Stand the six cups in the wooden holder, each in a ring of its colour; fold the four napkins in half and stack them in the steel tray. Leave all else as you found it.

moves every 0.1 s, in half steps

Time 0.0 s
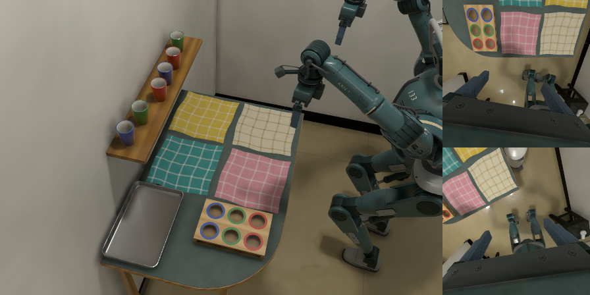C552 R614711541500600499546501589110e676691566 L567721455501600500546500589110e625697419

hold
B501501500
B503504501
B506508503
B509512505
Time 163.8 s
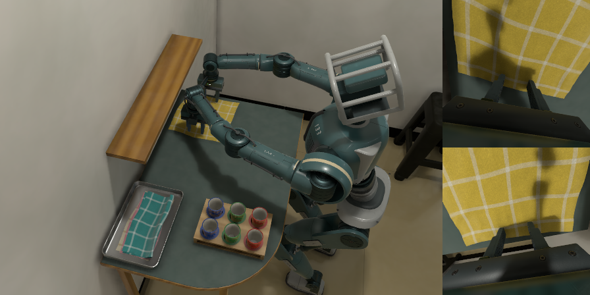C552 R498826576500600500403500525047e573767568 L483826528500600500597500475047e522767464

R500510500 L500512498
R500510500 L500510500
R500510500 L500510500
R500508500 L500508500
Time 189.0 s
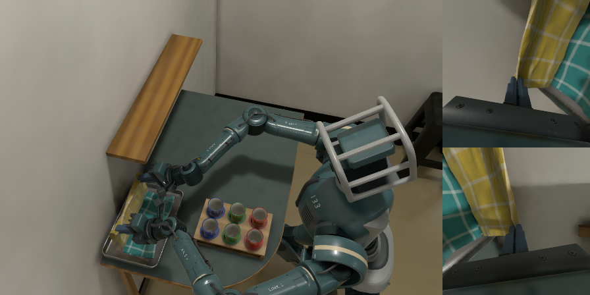C552 R436794445414546523456411512002e537761484 L425795396414546523545589489002e512754321

R480500506502498502500 L480502506
R483502505502498502500 L483502505500500502500
R487502503500500502500 L487500503
R491500502500500502500 L491500502502500502500
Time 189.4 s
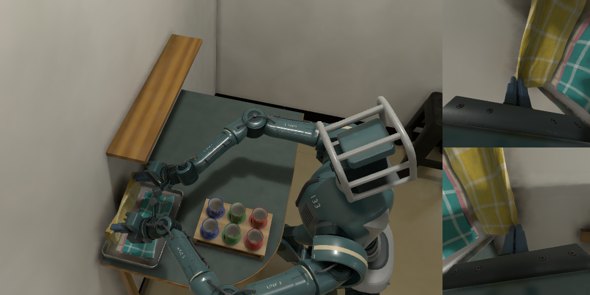C552 R432794446413544522457410511002e537762483 L421795398413545523543589489002e511755324

hold
hold
hold
hold
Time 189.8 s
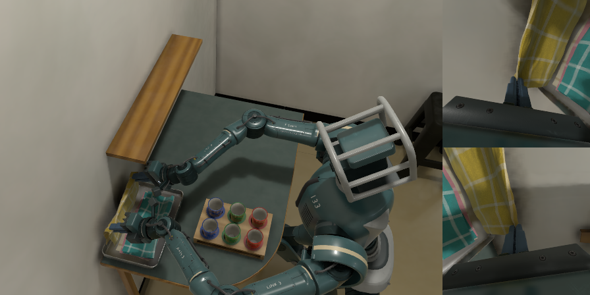C552 R432794446413544522457410511002e537762482 L421795398413544523542590489002e511756324

hold
hold
hold
hold
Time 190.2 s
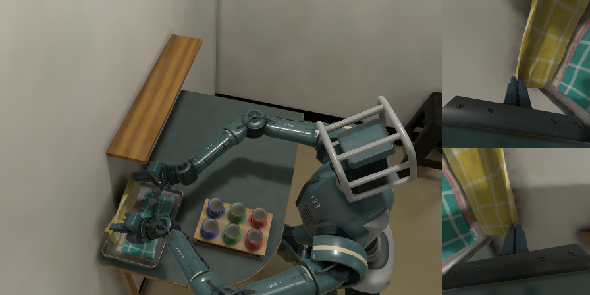C552 R432794446413544522457410511002e537762482 L421795398413544523542590489002e511756324

hold
hold
R500502500 L500502500
R500506498 L502506500498500500500
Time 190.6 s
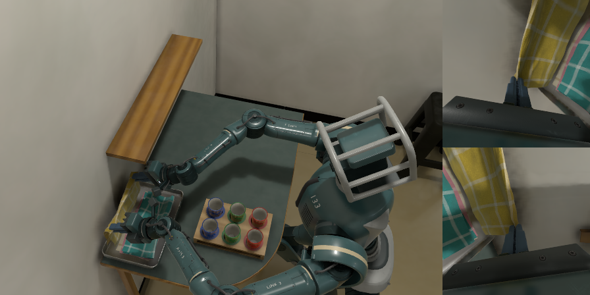C552 R432794446413544522457410511002e537762482 L421795398413544523542590489002e511756324

R502512498500502498500 L502512498498500498500e500492502
R504516499499502496500 L504516499499500496500e500496500
R506518499499500496500 L504516499e500500500
R507520497499498496500 L504520499499500496500e500504500
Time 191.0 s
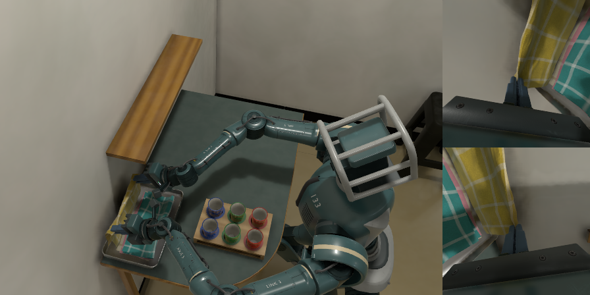C552 R433797446414546523456411512002e537763482 L422798397414546522544589489002e510755324

R509518498499500496500 L506518499499500494500
R511516498497500493500 L511516498497500493500
R513518497498500491500 L515518495498500491500
R517518495498500489500 L515520495498500489500
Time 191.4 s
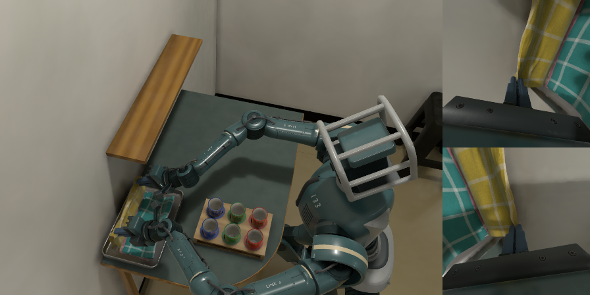C552 R435801445416551522451414513002e537764483 L424802397417551522549586487002e511756324

R520520494496500489500 L518520493496500489500
R522520494497500487500 L522520494496500489500
R522520494497500487500 L521520496497500487500
R521520496497500487500 L522520494497500487500
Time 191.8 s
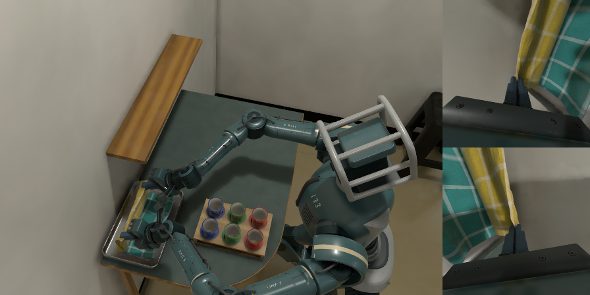C552 R439805444421558520443419515002e537765484 L428807396421558521556581485002e511755323

R521520496496500489500 L522518494496500489500
R520518494496500489500 L522518494496500489500
R520518494498500489500 L519518496498500489500
R520518494498500489500 L520518494498500489500
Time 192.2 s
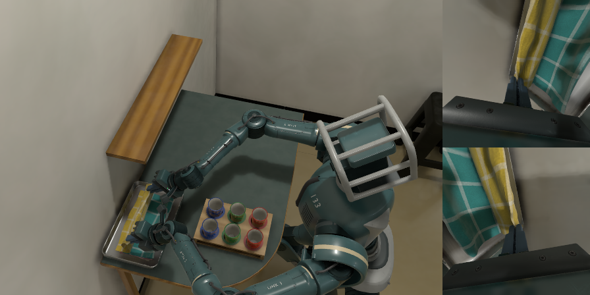C552 R444810443427565519437424516002e538766485 L433810395427565519563576484002e512755322

R522518494498500489500 L522518494498500489500
R524518495498502489500 L522518494498500489500
R524518495498500491500 L522518494496500491500
R524518493496500491500 L524518493496500491500
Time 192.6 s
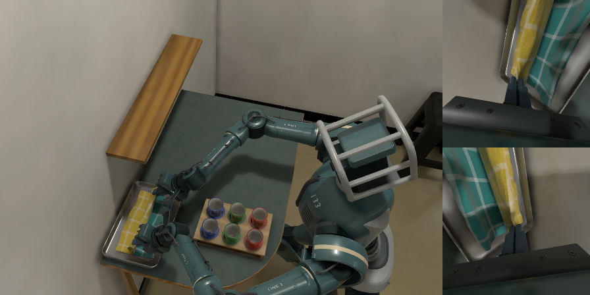C552 R449814442432571518431429517002e538767486 L438814393432571518569571482002e512755321

R522518494496500489500 L524518495498500489500
R522516492498500489500e500496502 L522516494498500489500e503492495
R522514494498500491500 L520516494498500491500
R519512496497500493500 L519512496497500493500
